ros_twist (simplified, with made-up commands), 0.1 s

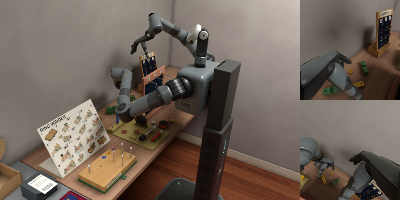R 501 -67 432, 0 0 -100, 100 0 0, 96, tips 17 -13 122, 29 106 123, 6 107 125, -18 107 121. L 575 -8 176, -28 -40 -87, -90 42 9, 63, tips 17 9 123, 28 -97 126, 6 -44 75, -13 -40 67. Base. Camera -526 1469 1069, 46 -76 -47, -84 -54 4

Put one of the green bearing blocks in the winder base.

right_twist: {linear: {x: 0.000, y: 0.000, z: 0.000}, angular: {x: 0.00, y: 0.00, z: 0.00}}
right_gripper: {position: 0.096}
right_thumb: {thumb_x: 0.000, thumb_y: 0.000, thumb_z: 0.000}
right_index: {index_x: 0.000, index_y: 0.000, index_z: 0.000}
right_middle: {middle_x: 0.000, middle_y: 0.000, middle_z: 0.000}
right_ring: {ring_x: 0.000, ring_y: 0.000, ring_z: 0.000}
left_twist: {linear: {x: 0.036, y: -0.183, z: -0.145}, angular: {x: -0.24, y: 0.12, z: -0.18}}
left_gripper: {position: 0.063}
left_thumb: {thumb_x: 0.000, thumb_y: 0.000, thumb_z: 0.000}
left_index: {index_x: 0.000, index_y: 0.000, index_z: 0.000}
left_middle: {middle_x: 0.000, middle_y: 0.000, middle_z: 0.000}
left_ring: {ring_x: 0.000, ring_y: 0.000, ring_z: 0.000}
cmd_vel: {linear: {x: 0.000, y: 0.000}, angular: {z: 0.00}}
